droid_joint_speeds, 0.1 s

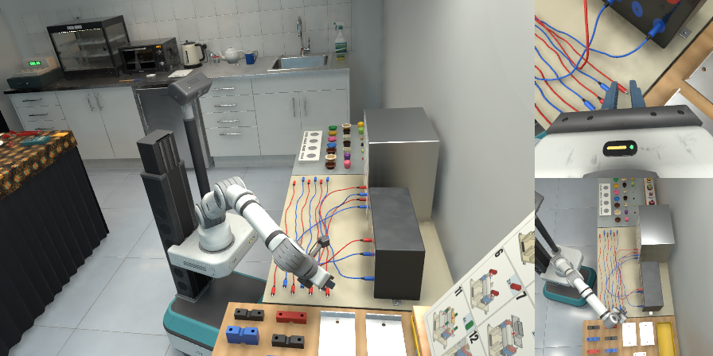R joints 34 46 51 35 89 -100, 685 -266 59, 25 52 -82, 90 -44 0, 21. Torso joints 226. Base. Camera 998 -1059 909, -45 75 -49, 88 46 -11

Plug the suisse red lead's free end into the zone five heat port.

[-0.01, -0.38, 0.66, 0.06, -0.66, 0.40, 0.81, 0.000, 0.000, 0.000, 0.00]
